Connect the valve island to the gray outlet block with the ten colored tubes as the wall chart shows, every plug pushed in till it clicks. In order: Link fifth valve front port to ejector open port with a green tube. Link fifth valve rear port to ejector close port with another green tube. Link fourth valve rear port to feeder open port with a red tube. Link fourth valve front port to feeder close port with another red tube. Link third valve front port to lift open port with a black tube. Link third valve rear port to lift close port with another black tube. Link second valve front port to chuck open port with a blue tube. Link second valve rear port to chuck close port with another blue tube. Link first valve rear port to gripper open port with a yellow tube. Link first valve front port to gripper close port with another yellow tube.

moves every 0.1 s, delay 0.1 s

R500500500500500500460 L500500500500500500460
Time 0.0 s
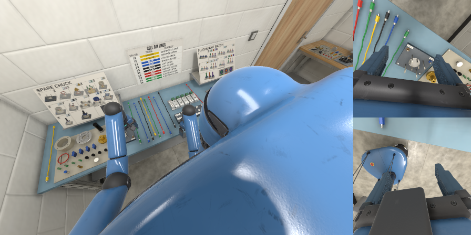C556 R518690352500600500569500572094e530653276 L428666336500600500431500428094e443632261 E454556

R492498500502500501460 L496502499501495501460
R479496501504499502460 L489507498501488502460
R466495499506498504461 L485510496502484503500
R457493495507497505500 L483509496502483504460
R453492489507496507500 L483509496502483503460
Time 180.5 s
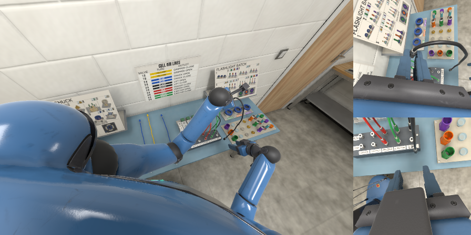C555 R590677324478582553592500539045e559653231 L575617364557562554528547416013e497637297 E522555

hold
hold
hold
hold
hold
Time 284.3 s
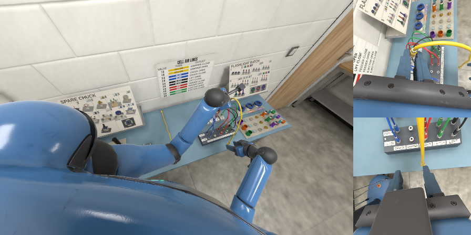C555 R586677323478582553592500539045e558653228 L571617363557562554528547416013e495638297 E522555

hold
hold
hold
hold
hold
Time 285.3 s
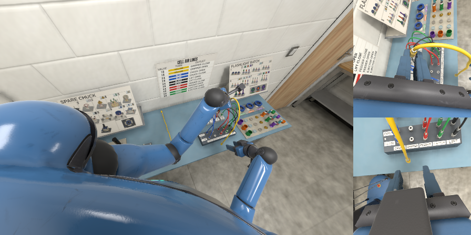C555 R586677323478582553592500539045e558653228 L571617363557562554528547416013e494638297 E522555

hold
hold
hold
hold
hold
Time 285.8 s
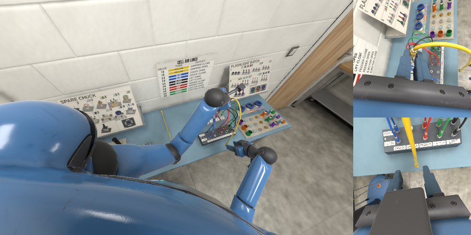C555 R586677323478582553592500539045e558653228 L571617363557562554528547416013e494638297 E522555

hold
hold
hold
hold
hold
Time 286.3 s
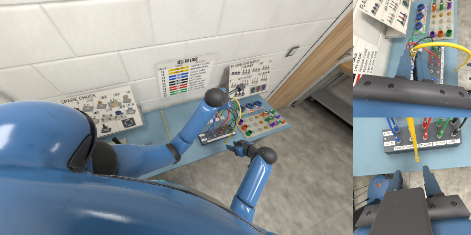C555 R586677323478582553592500539045e558653228 L571617363557562554528547416013e495638297 E522555

hold
hold
hold
hold
hold
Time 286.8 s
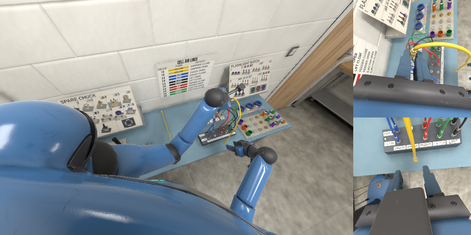C555 R586677323478582553592500539045e558653228 L571617363557562554528547416013e495638297 E522555

hold
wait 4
R499512509
R498524518
R497528521
R496527520
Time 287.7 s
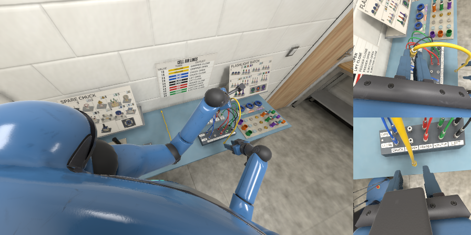C555 R585684328477582553592500539045e558653230 L571617363557562554528547416013e495638297 E522555

R496521514
R497513508501500499460
R498506504501500499460
R499502502500500500460
R500500501500500500461
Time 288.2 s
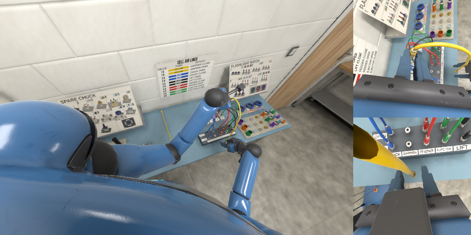C555 R584692334478582553592499539032e559653232 L571617363557562554528547416013e495638297 E522555

hold
hold
hold
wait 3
R498500504 L494511505498500500500
R496500508 L487524511495500499500
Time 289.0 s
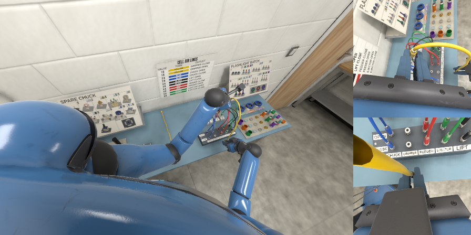C555 R584692334478582553592499539011e560653233 L571617363557562554528547416013e495638297 E522555

R495500511 L482533516493501498500
R495500512 L478538520492501498500
R494500513 L476542520492501498500
R494500515500500501500 L475543519492500498500
R494500516 L474542518491500498500
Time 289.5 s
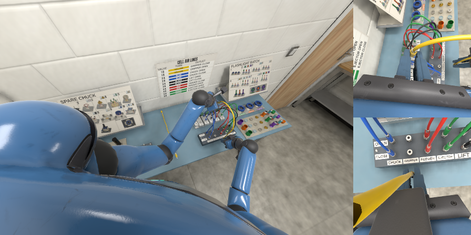C555 R582693339478582553592499539011e561653236 L562633371559567546528536411013e483643297 E522555

R493499517 L475542518491500498500
R492500517 L476543518492500497500
R492500518501500500500 L477543518492500497500
R492500518 L476544517492499497500
R492500517 L475543515492499497500
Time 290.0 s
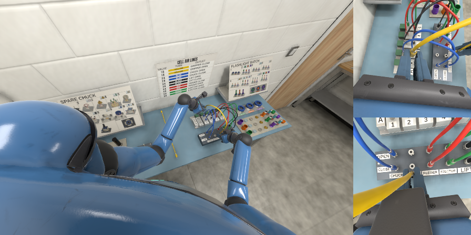C555 R577693350477581553592500539011e563651244 L547660382563570533529518406013e473646297 E522555

R493502515 L473543513492499498500
R494503514 L474543513492499498500
R494504512 L486544512494499497500
R495504512 L499544512496499498500
R496505510 L507539510497500499500
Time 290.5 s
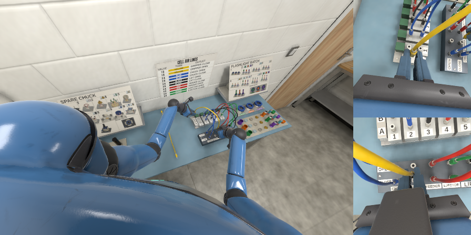C555 R573694358477581554592500539011e564649250 L535684390567571523531502405013e469645301 E522555

R497504508 L511530507
L508516503
R500500500
R500499499
hold
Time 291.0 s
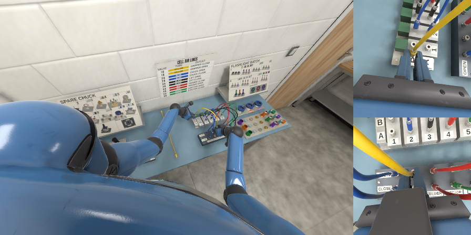C555 R572696362477581554592500539011e563649253 L538698393567571521531499405013e471642307 E522555

hold
hold
L501500500
hold
hold
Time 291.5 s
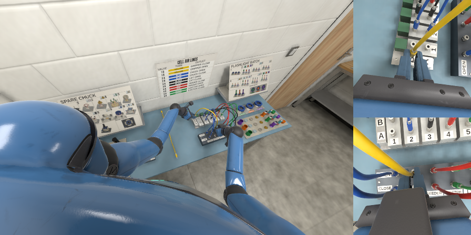C555 R572696362477581554592500539011e564649253 L538698393567571522531499405013e471642307 E522555

L500499500
hold
hold
R499501502 L504500501
R499503503 L508501502
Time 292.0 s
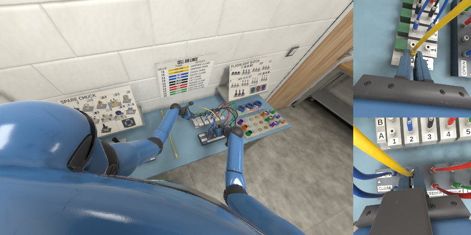C555 R572696362477581554592500539011e564649253 L538698393567571522531499405013e471642307 E522555

R499505504 L514503503500499500500
R499507503 L518505504
R500506501 L515505504
R500503501 L509505503
L504504501
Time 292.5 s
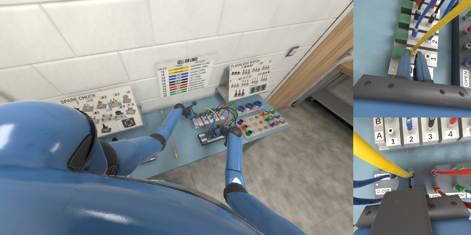C555 R571699363477581554592500539011e564648255 L545700395567571522532499405013e475639311 E522555

R499501499 L501503500
R500503499 L500503499
R500505500 L500505500
R500507500 L500507500
R499509500 L500509500
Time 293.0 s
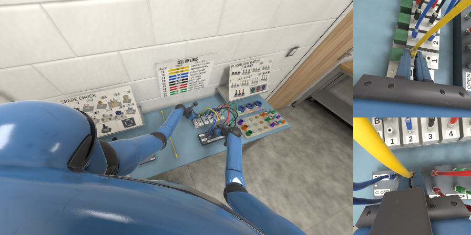C555 R572700364477581554592500539011e564648255 L547702396567571522532499405013e477637313 E522555

R499512501 L500512500
R499513501 L500514500
R499513501
L501512500
hold
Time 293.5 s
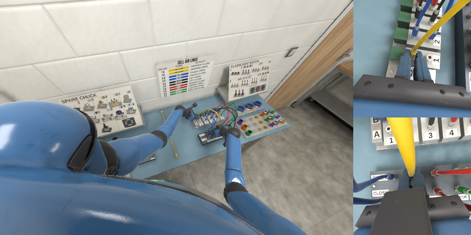C555 R572703365478580555592499539011e564648257 L547704397568569523532500405013e477637315 E522555

hold
R500503500499500500500 L501504500499500501500
R500499500500500500500 L500499500500500500500
R500498500 L500498500
hold
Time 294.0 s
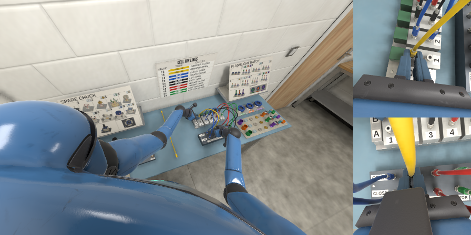C555 R571702364477581555592499539011e564648254 L546704395568570523532500405013e476638312 E522555

hold
R500499500500500500500 L500499500
R500500500500500500515 L500500500500500500514
hold
hold
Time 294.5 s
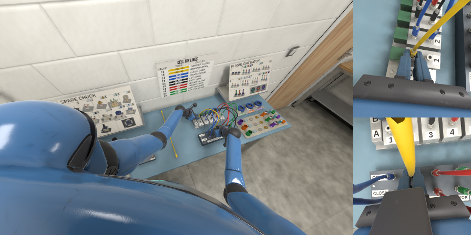C555 R571702364477581554592499539011e564648255 L546704395568570523532500405013e476637313 E522555

hold
hold
hold
R500498499 L499499499
R502493495 L494494497
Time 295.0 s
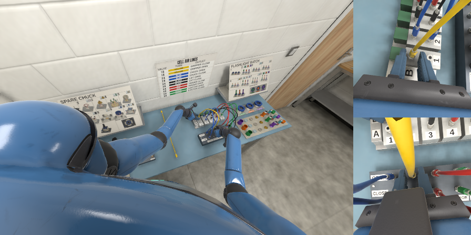C555 R571702364477581555592499539026e564648255 L546704395568570523532500405027e476637313 E522555

R504486490 L487488496
R505479485 L482481494
R506478480499500500519 L479479493
R507492469496500501500 L475483495503504504500
R508511458493499502500 L474490498506508510500
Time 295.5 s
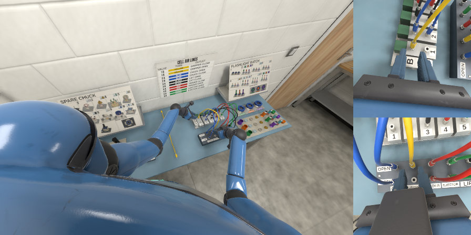C555 R574694356478581554592500539026e563650249 L538696393567570523531501405027e471642306 E522555

R506522453492499503500 L477497501507509512500
R503525451491499503500 L481502504508510513500
R500525450491499503500 L481504505508510513500
R498524450491499504500 L481503505507510513500
R495521449491500505500 L480503505507510513500
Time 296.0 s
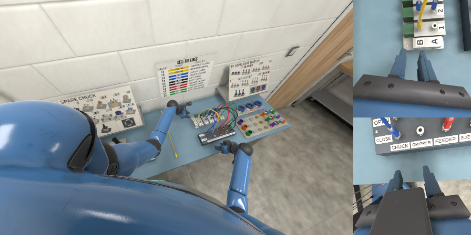C555 R576706329472587540591511540045e559653234 L525695394554581523511520403027e468643305 E522555

R494516448490500505500 L480503505508510513500
R494506448490501505500 L480503504508510513500
R495494453491502505500 L480503504508510514500
R502475472493504502500 L480503504508510514500
R511458495497506498500 L480502505507510513500
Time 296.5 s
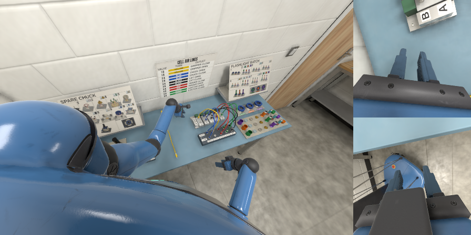C555 R574708302464590526590526534045e552653220 L514697397536589527485534407027e468643305 E522555

R515451511500507495500 L480502506507509513500
R514451519503507494500 L479502506508509513500
R510457522508504494500 L479502506507510513500
R507465523512501494500 L479501506507510514500
R506478524514497495500 L479501505507510514500
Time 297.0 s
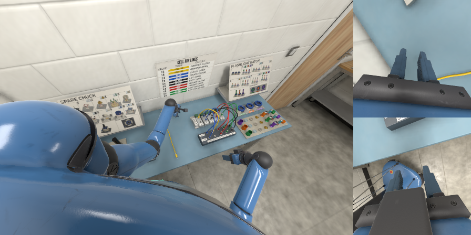C555 R580684309476590536595515526045e554653222 L502698400519592534459539418027e467644303 E522555

R507491525515493496500 L480501505506509514500
R510493527513492496500 L480501507506509514500
R512489526510493496500 L480501507506510514500
R509492516 L480500507506510514500
R503497505 L480499506506510514500
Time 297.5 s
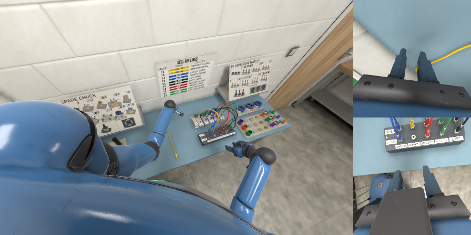C555 R585677323477582552592501539045e557653227 L491699403502590543434534433027e467645302 E522555

L479498504506510514500
L479497503507510513500
L480497503507510513500
L481497503506510514500
L481498504506510514500
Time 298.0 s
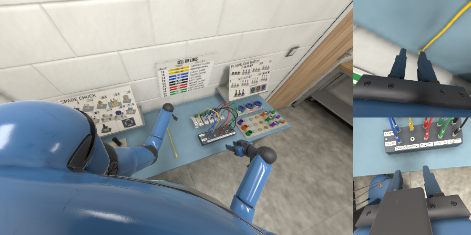C555 R585677323478582553592500539045e558653228 L480698406489583555415521451027e465647298 E522555

L481500506507510514500
L480505511507509514500
L480510517506508513500
L484515520504506508500
L489517520502503504500
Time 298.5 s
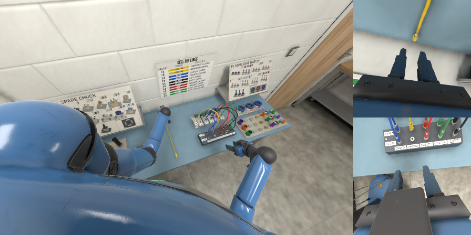C555 R585677323478582553592500539045e558653228 L469701412480572566405503469027e463648295 E522555

L495512512
hold
L500499500500500500500
hold
hold
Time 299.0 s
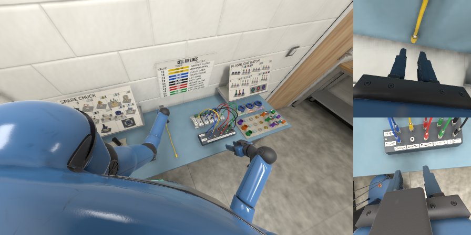C555 R585677323478582552592500539045e558653228 L467705416479571567405500470027e463646300 E522555

R500500500
L499506504
L497515510500499500500
L496520511
L498519507500499500500
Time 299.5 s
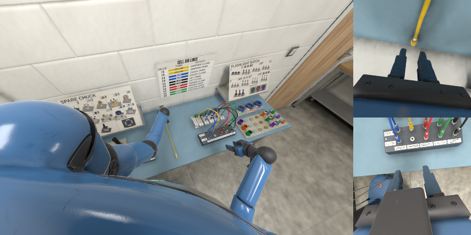C555 R585677323478582553592500539045e558653228 L466708419479571567405501469027e463645304 E522555

L499515502
L500509500
L500504499
L500502499
hold
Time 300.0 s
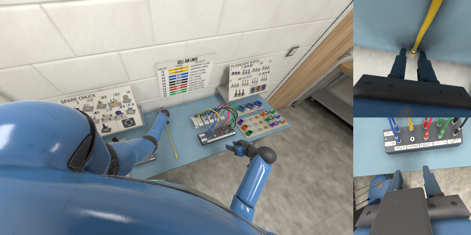C555 R585677323478582553592500539045e558653228 L466715421478571567405501469027e464642309 E522555

hold
L500499500500500500474
hold
L500500500
hold
hold
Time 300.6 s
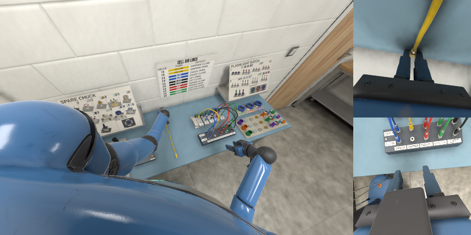C555 R585677323478582552592500539045e558653228 L466715421478571567405501469013e464642309 E522555

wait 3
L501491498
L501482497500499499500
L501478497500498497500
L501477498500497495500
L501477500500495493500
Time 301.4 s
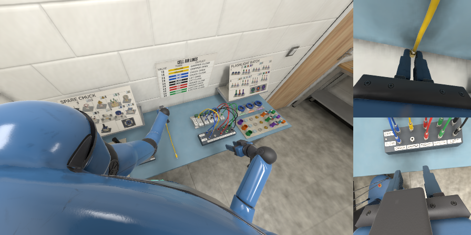C555 R585677323478582552592500539045e558653228 L466709420479571567406503467013e464644305 E522555

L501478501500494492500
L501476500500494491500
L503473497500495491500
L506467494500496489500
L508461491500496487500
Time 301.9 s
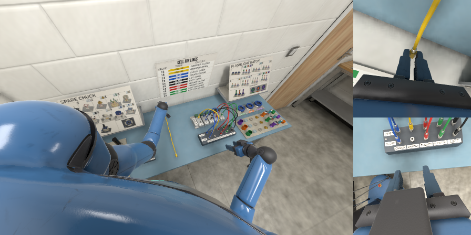C555 R585677323478582552592500539045e558653228 L467695419484574565411517458014e462645302 E522555

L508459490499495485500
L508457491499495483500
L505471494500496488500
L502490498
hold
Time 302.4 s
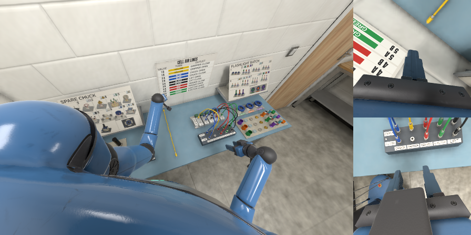C555 R585677323478582553592500539045e558653228 L471675414498577564422539451000e461647300 E522555

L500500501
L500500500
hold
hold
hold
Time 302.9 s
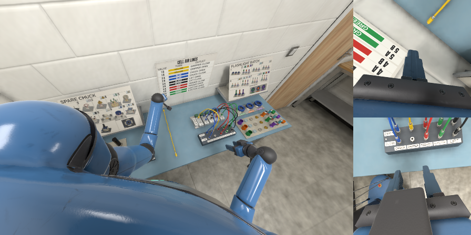C555 R585677323478582552592500539045e558653228 L471675414498577564422539451000e461647300 E522555

L501511498501504507526
L503522497501508513500
L504526495501510515500
L503525495501510516500
L502526496501510516500
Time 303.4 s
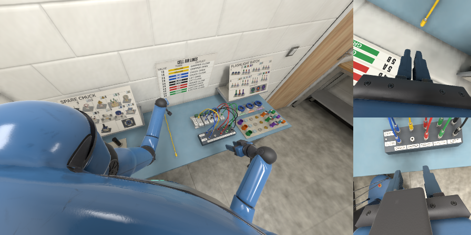C555 R585677323478582552592500539045e558653228 L473684413492575565411524461018e462648297 E522555

L501527499501510515500
L500529504501509513500
L498530510501507511500
L496527516501504507500
L496523518500502502500
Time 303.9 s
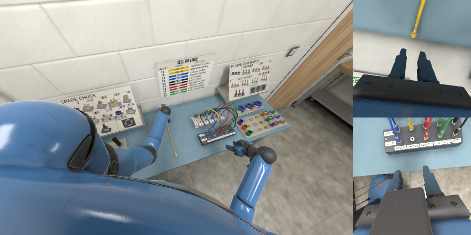C555 R585677323478582553592500539045e558653228 L472700415484571569403501477026e463647297 E522555

L497513512
L499503503500500500500
hold
hold
L500499500
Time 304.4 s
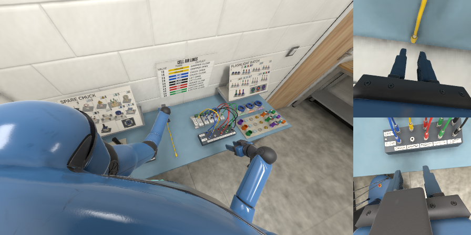C555 R585677323478582552592500539045e558653228 L472705420484571569403500478026e464645303 E522555

hold
L499505505500499500500
L497515511500498500500
L497520512
L498519507
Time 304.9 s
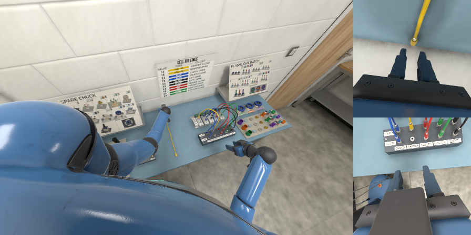C555 R585677323478582553592500539045e558653228 L471709423483571569403500476026e465643307 E522555

L499515502
L500509500
L500505499
hold
hold
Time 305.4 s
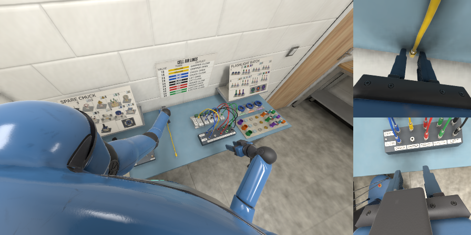C555 R585677323478582553592500539045e558653228 L470715424483571569403500476026e466639313 E522555

L500499500500499500474
L500500500
hold
hold
hold
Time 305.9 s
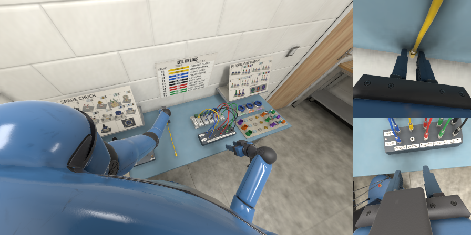C555 R585677323478582552592500539045e558653228 L470715424482571568403500475015e466639313 E522555

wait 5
L499499499
hold
hold
hold
L501492499500500499500
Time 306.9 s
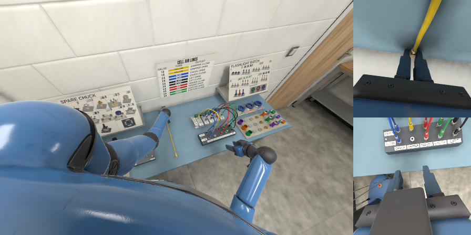C555 R585677323478582552592500539045e558653228 L470715424482571568403500475013e466639313 E522555

L501484497
L500481496500499498500
L500480496500498497500
L500479495499497496500
L500477496499496494500
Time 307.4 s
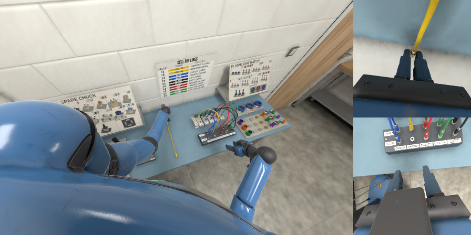C555 R585677323478582552592500539045e558653228 L471707422484571568404503474013e464643307 E522555

L501474494499495492500
L502470492499495490500
L504466488498496489500
L507462485498497488500
L508459482498498486500
